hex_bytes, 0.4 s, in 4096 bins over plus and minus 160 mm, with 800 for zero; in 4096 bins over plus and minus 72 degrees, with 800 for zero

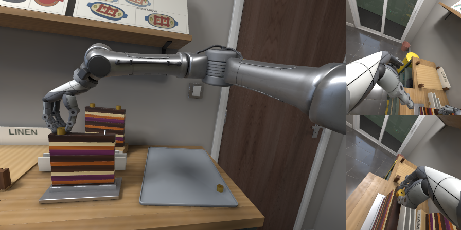R -311 169 464, 1 100 0, -100 1 -2, 14, tips 16 36 133, 26 67 136, 6 65 134, -11 62 132. L -369 15 163, -12 59 80, 86 -33 38, 104, tips 9 10 133, 25 -112 135, 7 -113 135, -11 -113 131. Base. Camera 386, 2 21 98, 100 -9 0

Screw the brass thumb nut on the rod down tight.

8048148077FF806CFFFEB7F37B38287FF82782380181A8188007EA8008027FB804800800800000800800800800800800800800800800800800800800800
